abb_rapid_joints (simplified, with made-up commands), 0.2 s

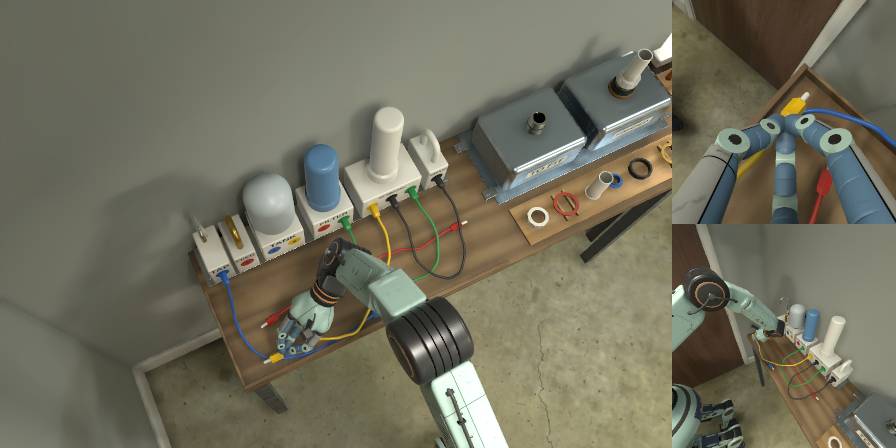R joints -3 41 93 -130 -67 135, 443 201 66, -28 70 -66, 95 30 -10, 0, tips 0 -6 149, 5 4 149, -6 6 149. Torso joints 235. Base. Camera 173 210 1414, 33 -16 -93, -44 -90 -1
MoveAbsJ [-2.7,40.9,93.2,-130.3,-67.2,134.9], v10, fine, tool0;
g_MoveTo 0.0;
Set_thumb [0.0,-5.7,149.3];
Set_index [5.5,4.3,148.9];
Set_middle [-6.5,5.7,149.3];
Set_torso [235.1];
Set_base [0.0,0.0,0.0];

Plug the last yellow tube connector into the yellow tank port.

MoveAbsJ [-2.7,40.4,94.0,-129.7,-65.5,133.5], v20, fine, tool0;
Set_thumb [0.0,5.3,144.0];
Set_index [-5.1,-3.0,142.6];
Set_middle [4.6,-2.6,142.2];
Set_base [0.1,0.0,0.0];
